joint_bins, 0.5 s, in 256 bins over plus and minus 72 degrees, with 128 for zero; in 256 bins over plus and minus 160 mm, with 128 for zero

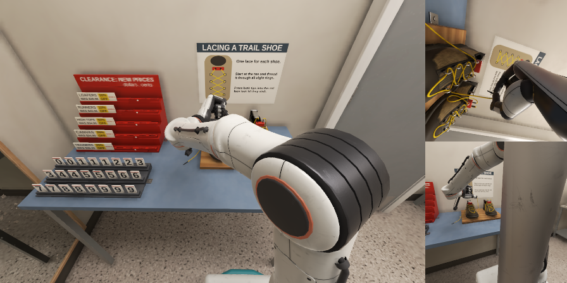R joints -34 10 110 -119 76 27, 676 88 203, 37 -89 -28, 92 33 19, 0, tips 24 58 155, 27 75 157, 9 64 89, -14 61 80, -31 60 73. Torso joints 309. Base. Camera 27 159 587, 78 1 -63, 2 -100 0

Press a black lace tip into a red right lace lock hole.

132 141 123 110 117 124 0 128 128 128 128 128 128 128 128 128 128 128 128 128 128 128 128 128 128 128
